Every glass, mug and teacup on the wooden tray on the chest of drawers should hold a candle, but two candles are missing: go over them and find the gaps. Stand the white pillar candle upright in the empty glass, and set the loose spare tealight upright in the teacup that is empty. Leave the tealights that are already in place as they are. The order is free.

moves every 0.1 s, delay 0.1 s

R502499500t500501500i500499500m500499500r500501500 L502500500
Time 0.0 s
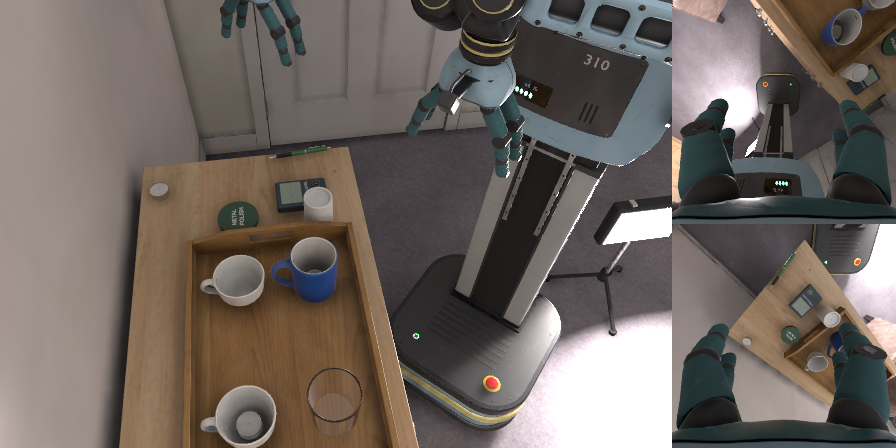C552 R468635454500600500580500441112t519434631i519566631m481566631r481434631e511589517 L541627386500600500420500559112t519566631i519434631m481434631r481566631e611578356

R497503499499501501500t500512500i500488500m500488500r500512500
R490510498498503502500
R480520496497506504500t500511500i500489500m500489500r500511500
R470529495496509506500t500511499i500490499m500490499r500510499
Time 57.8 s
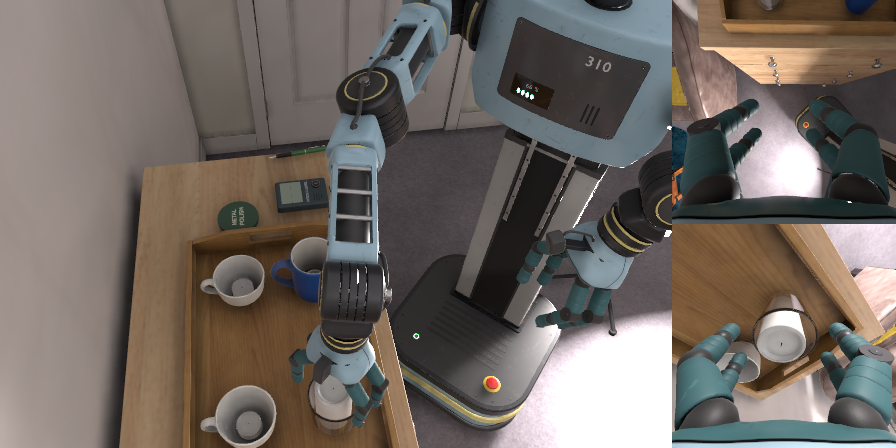C552 R499689326493599490581500441092t519447631i519554631m481553631r481447631e512633408 L570664347462592494485500599051t519534631i519466631m481466631r481534631e665600339

R500498503
R500493503
R500484502
R501473503
R502460506
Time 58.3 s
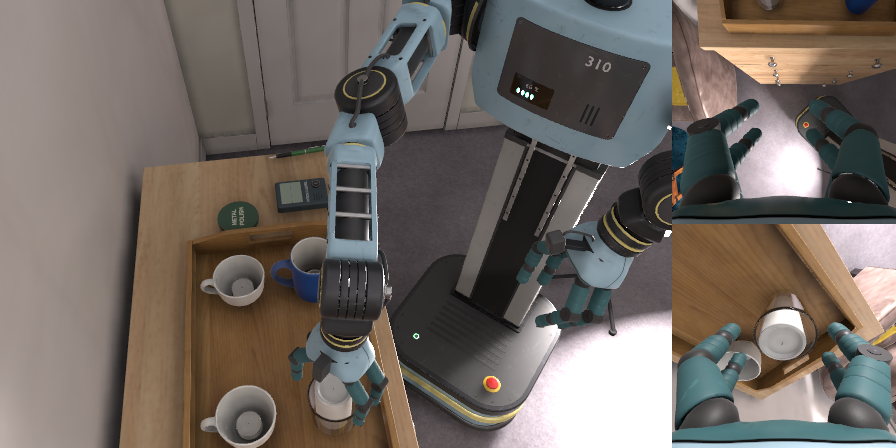C552 R499687326493599490581500441091t519447631i519554631m481553631r481447631e512632409 L570664347462592494485500599051t519534631i519466631m481466631r481534631e665600339

R504452513
R506447522
R508449529
R509453532
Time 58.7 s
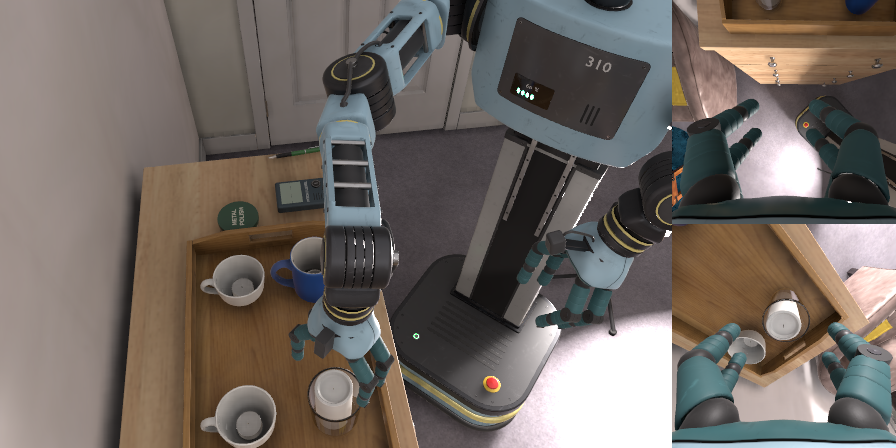C552 R500673329492599490581500441091t519447631i519554631m481553631r481447631e506627412 L570664347462592494485500599051t519534631i519466631m481466631r481534631e665600339

R509461530501500499500
R507470525
R505480518
hold
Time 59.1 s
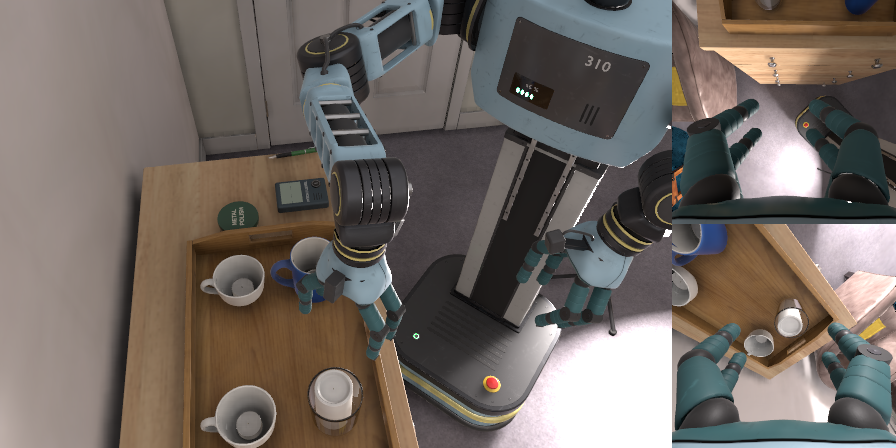C552 R503659339492599489581500441091t519447631i519554631m481553631r481447631e498624418 L570664348462592494485500599051t519534631i519466631m481466631r481534631e665600339

hold
hold
hold
hold
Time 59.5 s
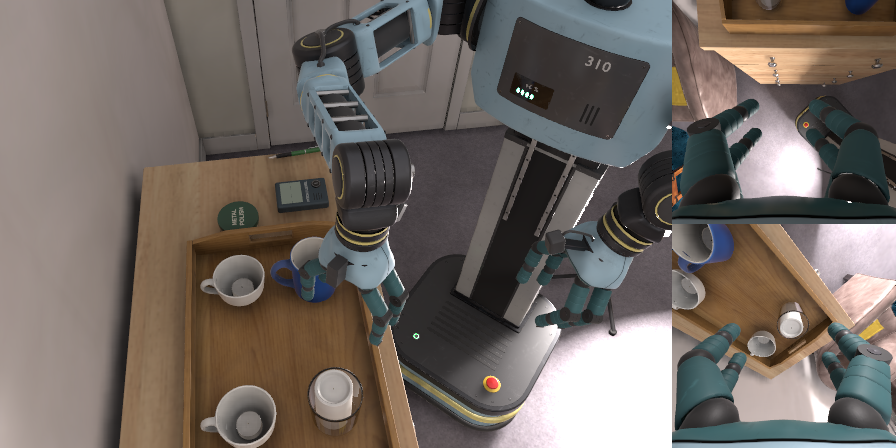C552 R503657341493599490581500441091t519447631i519554631m481553631r481447631e497623419 L570664347462592494485500599051t519534631i519466631m481466631r481534631e665600339

hold
hold
hold
hold
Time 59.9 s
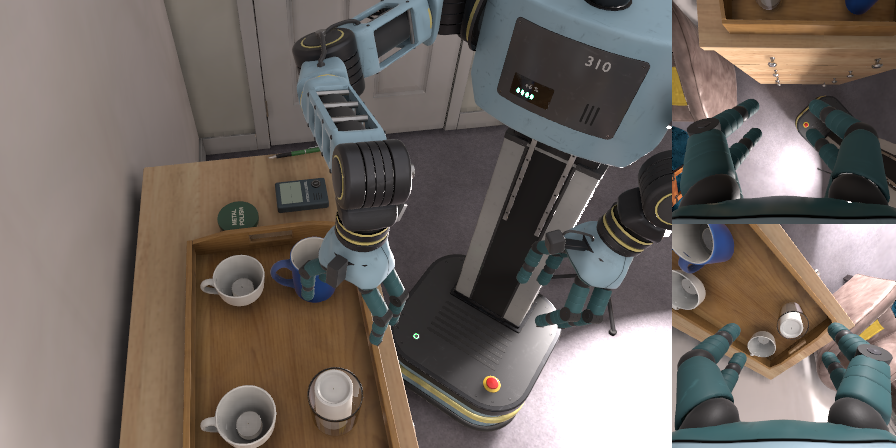C552 R503657341493599490581500441091t519447631i519554631m481553631r481447631e497623419 L570664347462592494485500599051t519534631i519466631m481466631r481534631e665600339

R500499501
hold
hold
hold
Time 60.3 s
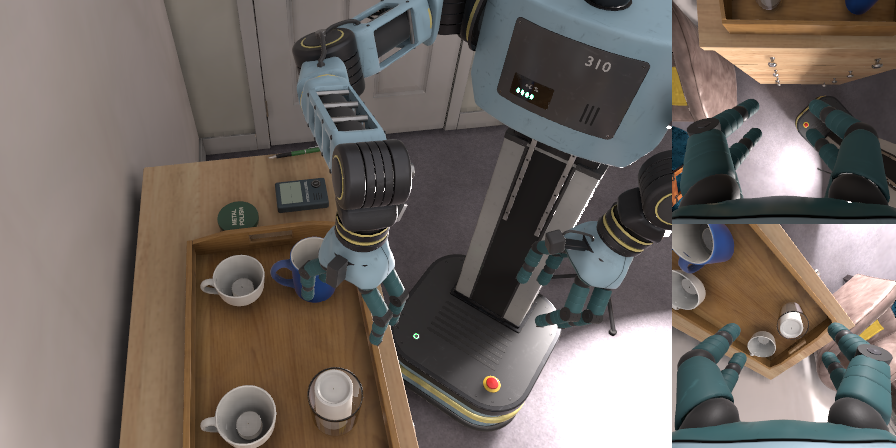C552 R503657341493599490581500441091t519447631i519554631m481553631r481447631e497623419 L570664347462592494485500599051t519534631i519466631m481466631r481534631e665600339

done
